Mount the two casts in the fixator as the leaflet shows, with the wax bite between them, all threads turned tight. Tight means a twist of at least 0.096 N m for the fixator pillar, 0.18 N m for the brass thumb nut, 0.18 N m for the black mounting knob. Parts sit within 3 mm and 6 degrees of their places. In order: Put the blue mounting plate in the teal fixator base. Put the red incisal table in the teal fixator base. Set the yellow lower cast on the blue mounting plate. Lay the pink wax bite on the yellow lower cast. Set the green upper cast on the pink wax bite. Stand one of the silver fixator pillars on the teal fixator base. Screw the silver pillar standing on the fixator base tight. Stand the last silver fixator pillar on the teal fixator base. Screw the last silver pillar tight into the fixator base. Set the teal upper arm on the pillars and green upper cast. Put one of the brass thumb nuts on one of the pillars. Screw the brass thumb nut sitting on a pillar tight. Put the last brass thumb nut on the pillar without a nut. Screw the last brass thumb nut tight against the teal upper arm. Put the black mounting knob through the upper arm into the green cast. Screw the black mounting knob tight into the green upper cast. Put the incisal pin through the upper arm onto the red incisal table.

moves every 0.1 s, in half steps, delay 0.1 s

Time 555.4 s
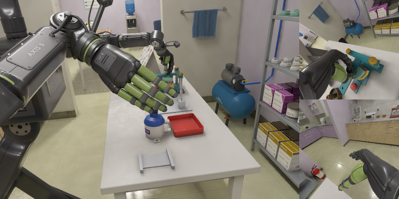C524 R497541362571564529538500408096t515488623i521606624m504606625r487607622l472604602e427538305 L514596557498600501454500411024t512475624i525439625m509433626r490460566l479461560e428549554

Lt501489498i500505499
Lt501496500i501501500m500502499
Lt500503500i504497500m501497499
Lt499505500i504496500m501496500
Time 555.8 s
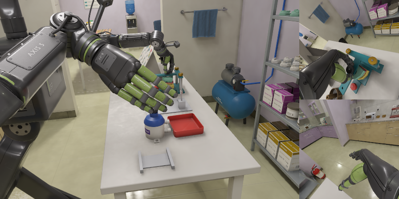C524 R497541362571564529538500408096t515488623i521606624m504606625r487607622l472604602e427538305 L514596557498600501454500411023t509475624i528442625m512432625r490460566l479461560e428549554

Lt501505500i502496500m499497500
Lt504503500i498495500m496499500
Lt507501500i496495500m493500500
Lt506500500i496496500m494501500
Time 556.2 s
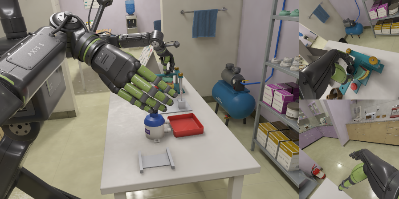C524 R497541362571564529538500408096t515488623i521606624m504606625r487607622l472604602e427538305 L514596558498600501454500411032t510480624i531437625m511429625r490460566l479461560e428549554

Lt499500500i500499500m501500500
Lt500499500i497494500m500498500
Lt501499500i496494500
Lt502494500i496505500m498505500
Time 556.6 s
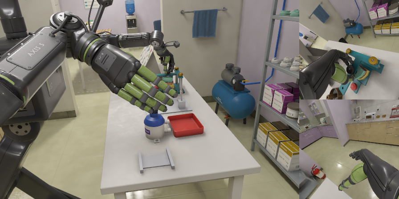C524 R497541362571564529538500408096t515488623i521606624m504606625r487607622l472604602e427538305 L514596558498600501454500411034t513480624i527432625m508429625r490460566l479461560e428549554

Lt501494500i499505500m499505500
L497500500t500495500i500505500m500505500
Lt500501500i500505500m500505500
Lt500501500m500500499
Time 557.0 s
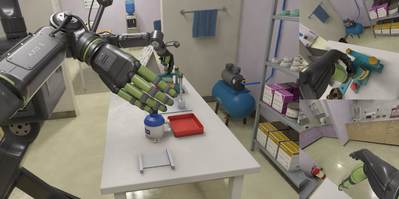C524 R497541362571564529538500408096t515488623i521606624m504606625r487607622l472604602e427538305 L514596557498600501454500411027t515475625i524434625m506432625r490460566l479461560e428549554

Lt500499500i499500500m500501500
Lt501492498i499501499m500502499r500500499l500500499
Lt501487497i499503499m500505499r500500497l500500497
Lt501490498l501500497
Lt500490498i500505499m500506498r500500497
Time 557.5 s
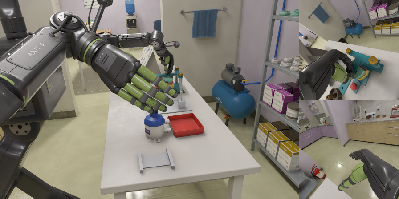C524 R497541362571564529538500408096t515488623i521606624m504606625r487607622l472604602e427538305 L514596557498600501454500411025t515474624i523436625m507432625r490460564l479461558e428549554

Lr500500497l501499497
Lr500500497
Lm499506498r500500497l500500498
Lt501489497r500500497l500500498
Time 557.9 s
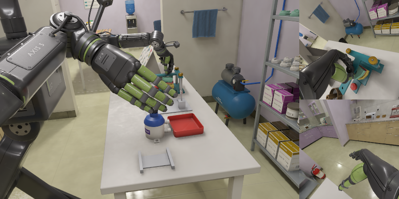C524 R497541362571564529538500408096t515488623i521606624m504606625r487607622l472604602e427538305 L514596557498600501454500411025t515474624i524436625m507433625r490460561l479460555e428549554

Ll500500498
Li499505498r500499498l500499498
Lt500494499i499503499m500503499r500500501l500500501
Lt500501500i502498500m499498500r500501502
Lt501505500i503496500m499495500r500501503l500501503
Lt502504500i502496500m498496500r500500503
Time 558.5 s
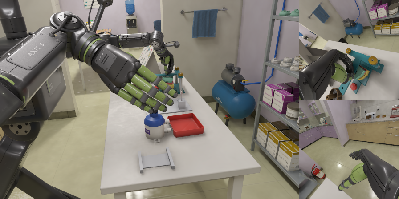C524 R497541362571564529538500408096t515488623i521606624m504606625r487607622l472604602e427538305 L514596557498600501454500411026t515475624i524436625m506432625r491460559l479460554e428549554

Lt505502500i498496500m496499500r500500503l501500502
Lt506499500i495496500m494502500l501500502
Lt506498500i494497500m494503500r500500502
Lt503496500i496500500m497503500
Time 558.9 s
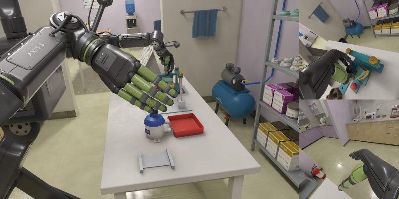C524 R497541362571564529538500408096t515488623i521606624m504606625r487607622l472604602e427538305 L514596558498600501454500411033t520478624i524430625m501429625r491461563l479461556e428549554

Lt500494500i497504500m500505500r500500501l500500501
Lt498491499i498507500m503507499r500500501
Lt497491499i499507500m503507499l500500501
Lt496494499i500505499m502503499
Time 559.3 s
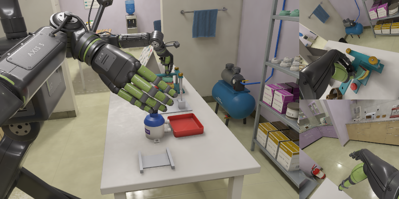C524 R497541362571564529538500408096t515488623i521606624m504606625r487607622l472604602e427538305 L514596557498600501454500411024t522473624i519433625m499435625r491461564l479461558e428549554

Lt495495499i501505499m502502499r500500501
Lt494495499i503506499m504502499
Lt493495498i504506499m505502499
Lt493494498i504507499m505502499l500500501
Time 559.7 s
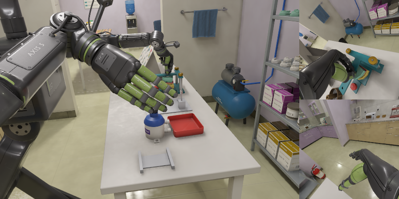C524 R497541362571564529538500408096t515488623i521606624m504606625r487607622l472604602e427538305 L514596557498600501454500411024t519473625i520434626m502435625r491461565l479461558e428549554

Lt493493498i503507499m505502499
Lt494493499i503507499m505503499
Lt494492499i502507499m504503499
Lm503503499
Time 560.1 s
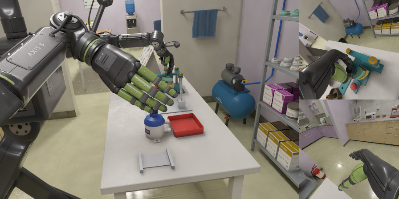C524 R497541362571564529538500408096t515488623i521606624m504606625r487607622l472604602e427538305 L514596557498600501454500411024t512475624i526438626m509433626r491461566l479461559e428549554

Lt497501500i503500500m502498500
Lt498504500i505498500m501495500
Lt500504500i503497500m499496500
Lt505503500i498494500m494497500
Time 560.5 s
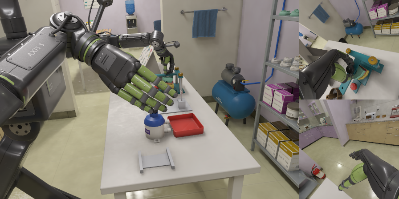C524 R497541361571564529538500408096t515488623i521606624m504606625r487607622l472604602e427538305 L514596557498600501454500411026t508476625i530440626m513430626r491461566l479461559e428549554

L500498500t511501500i493492500m490501500
Lt513498499i490492500m488503499
Lt510496499i492495500m491505499
Lt504494499i494501499m496505499
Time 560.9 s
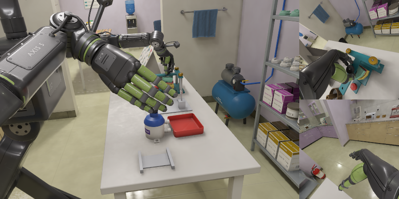C524 R497541362571564529538500408096t515488623i521606624m504606625r487607622l472604602e427538305 L514596558498600501454500411033t518478625i525431626m502429625r491461566l479461559e428549554

Lt499492499i497505499m501507499
Lt497491499i498507499m503507499
Lt496494499i499506500
Lt496495499i501505500m503503500
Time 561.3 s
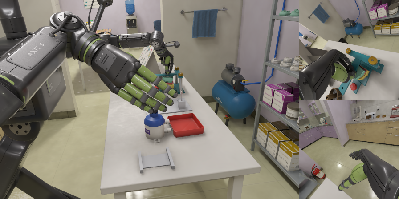C524 R497541362571564529538500408096t515488623i521606624m504606625r487607622l472604602e427538305 L514596557498600501454500411023t521472624i519433625m500435625r491461566l479461559e428549554

Lt495495499i502505499m503502499
Lt494495499i503506499m504502499
Lt493494499i504506499m505502499
Lt493494498i504507499m506502499
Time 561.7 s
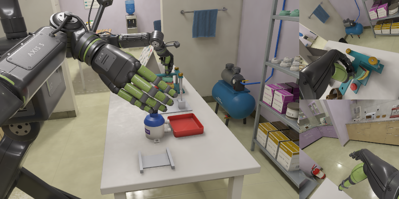C524 R497541362571564529538500408096t515488623i521606624m504606625r487607622l472604602e427538305 L514596558498600501454500411024t519474624i521435625m503434625r491461566l479461559e428549554

Lt493493498i504507499m505502499
Lt494492498i502507499m504503499
Lt495491498i501506499m503503499
Lt497500500i502501500m503499500
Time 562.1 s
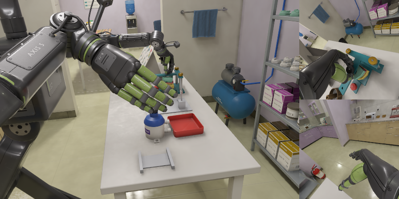C524 R497541362571564529538500408096t515488623i521606624m504606625r487607622l472604602e427538305 L514596557498600501454500411024t511475624i527440625m510432625r491461566l479461559e428549554

Lt498503500i505498500m501496500
Lt499503500i505497500m500495500
Lt502503500i501495500m496497500
Lt508501500i495493500m491500500
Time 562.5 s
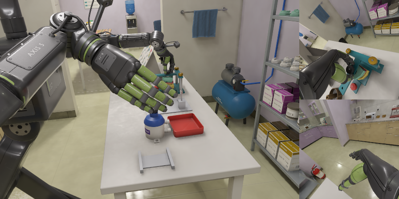C524 R497541362571564529538500408096t515488623i521606624m504606625r487607622l472604602e427538305 L514596558498600501454500411029t508478624i531439625m513429625r491461566l479461559e428549554

Lt513499500i490492500m488503500
Lt512497500i490493500m489504500
Lt507495499i493498500m495505499
Lt501492499i496503500m500506499
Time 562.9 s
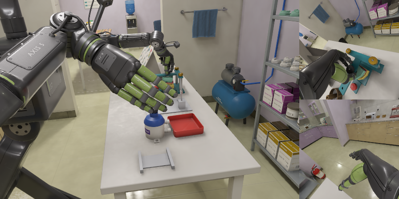C524 R497541362571564529538500408096t515488623i521606624m504606625r487607622l472604602e427538305 L514596558498600501454500411033t520478624i522430625m500430625r491461566l479461559e428549554

Lt498491499i498507500m503507499
Lt495493499i499507499
Li500505499m502503499
Lt495495499i502505499m503503499
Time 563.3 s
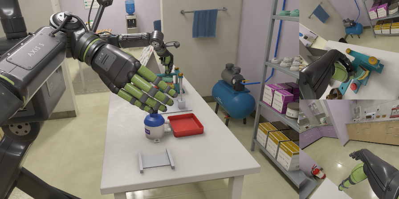C524 R497541362571564529538500408096t515488623i521606624m504606625r487607622l472604602e427538305 L514596557498600501454500411023t522473624i518434626m500435625r491461566l479461559e428549554

Lt494494499i503505499m504502499
Lt493494498i504506499m505502499
Lt493494498i504506499m505502499
Lt493493498i503507499m505503499
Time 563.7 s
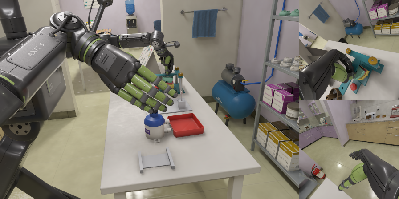C524 R497541362571564529538500408096t515488623i521606624m504606625r487607622l472604602e427538305 L514596557498600501454500411024t517474625i522436625m504433625r491461566l479461559e428549554

Lt494492498i503507499m505503498
Lt495492498i502506499
Lt496499500i502501500m503500500
Lt498502500i503498500m502497500
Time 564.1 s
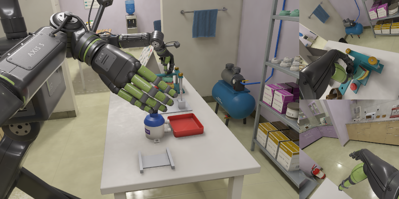C524 R497541362571564529538500408096t515488623i521606624m504606625r487607622l472604602e427538305 L514596557498600501454500411023t510475624i527441625m511432625r491461566l479461559e428549554

Lt498504500i505497500m501495500
Lt500503500i503496500m498496500
Lt506502500i498494500m493498500
Lt512500500i492492500m489502500
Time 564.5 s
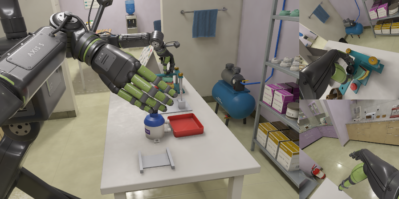C524 R497541362571564529538500408096t515488623i521606624m504606625r487607622l472604602e427538305 L514596558498600501454500411030t508478624i532438625m512428625r491461566l479461559e428549554

Lt513498500i489493500m488504500
Lt509496500m492505500
Lt503493499i495501500m498505499
Lt498491499i498506500m502507499
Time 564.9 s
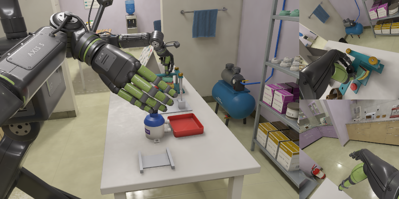C524 R497541362571564529538500408096t515488623i521606624m504606625r487607622l472604602e427538305 L514596558498600501454500411031t522477624i521430625m499431625r491461566l479461559e428549554

Lt497491499i498507500m503507499
Lt496494499i499506499m502504499
Lt495495499i501505499m502503499
Lt495495499i503505499m503502499
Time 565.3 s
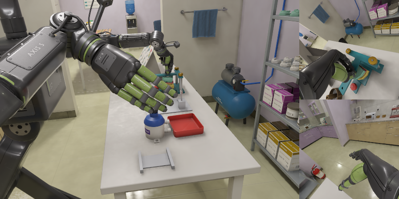C524 R497541362571564529538500408096t515488623i521606624m504606625r487607622l472604602e427538305 L514596557498600501454500411022t521472624i518434626m500436625r491461566l479461559e428549554

Lt494495498i504505499m505502499
Lt493494498i504506499m505502499
Lt492494498i503507499m506502499
Lt493493499i503507499m505502499
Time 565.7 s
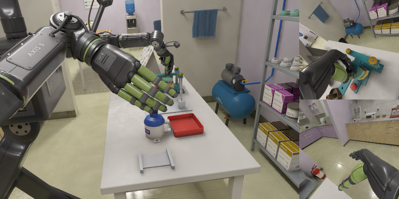C524 R497541362571564529538500408096t515488623i521606624m504606625r487607622l472604602e427538305 L514596557498600501454500411024t517474624i523436625m505434625r491461566l479461559e428549554

Lt494492499i502507499m504503499
Lt495492498m503503499
Lt497501499i503500500m502498500
Lt498504500i505497500m501495500
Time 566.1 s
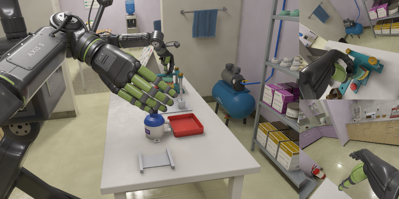C524 R497541361571564529538500408096t515488623i521606624m504606625r487607622l472604602e427538305 L514596557498600501454500411023t510475624i527441625m512433625r491461566l479461559e428549554

Lt499504500i504496500m500495500
Lt504503500i500494500m496497500
Lt510501500i494493500m490500500
Lt513498500i490492500m487503500
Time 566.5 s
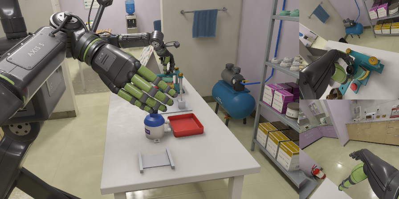C524 R497541362571564529538500408096t515488623i521606624m504606625r487607622l472604602e427538305 L514596558498600501454500411031t509479624i531437625m511428625r491461566l479461559e428549554

Lt511496500i491495500m490505500
Lt505495499i494499500m496505499
Lt500492499i496504500m501506499
Lt497491499i498507500m503507499
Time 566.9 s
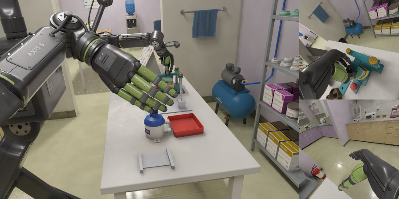C524 R497541362571564529538500408096t515488623i521606624m504606625r487607622l472604602e427538305 L514596558498600501454500411030t523475624i520430625m498432625r491461566l479461559e428549554

Lt496493499i499507499
Lt496495499m502503499
Lt495495499i502505499m503502499
Lt494495499i503505499m504502499
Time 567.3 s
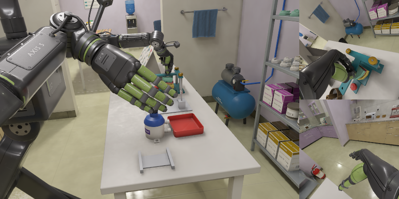C524 R497541362571564529538500408096t515488623i521606624m504606625r487607622l472604602e427538305 L514596557498600501454500411023t521473624i518434625m501435625r491461566l479461559e428549554

Lt493494498i504506499m505502499
Lt493494498i504507499m505502499
Lt493493498i504508499m505502499
Lt494492499i503507499m505503499
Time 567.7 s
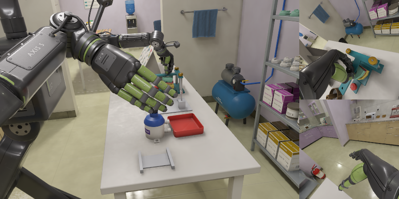C524 R497541362571564529538500408096t515488623i521606624m504606625r487607622l472604602e427538305 L514596557498600501454500411025t515474624i524437625m506433625r491461566l479461559e428549554

Lt495492499i501507499
Lt497499500i502501500m503499500
Lt498502500i504499500m501496500
Lt498503500i505497500m500495500
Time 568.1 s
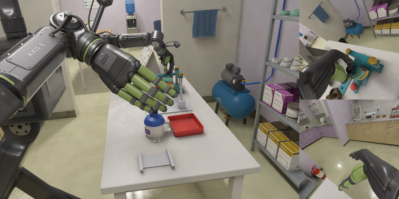C524 R497541361571564529538500408096t515488623i521606624m504606625r487607622l472604602e427538305 L514596557498600501454500411024t509475625i528441625m512432625r491461566l479461559e428549554

Lt501503500i502496500m497496500
Lt507502500i496493500m492499500
Lt512500500i491492500m489502500
Lt513498500i490493500m489504500
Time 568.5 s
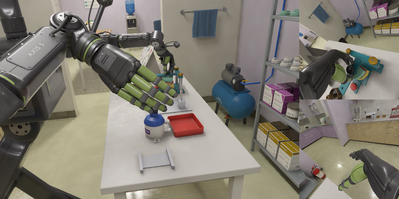C524 R497541362571564529538500408096t515488623i521606624m504606625r487607622l472604602e427538305 L514596558498600501454500411032t511479625i530436625m509427625r491461566l479461559e428549554

Lt508496499i493497500m493505500
Lt502493499i496502500m498506499
Lt498490499i497506500m502507499
Lt497491499i498507499m503507499
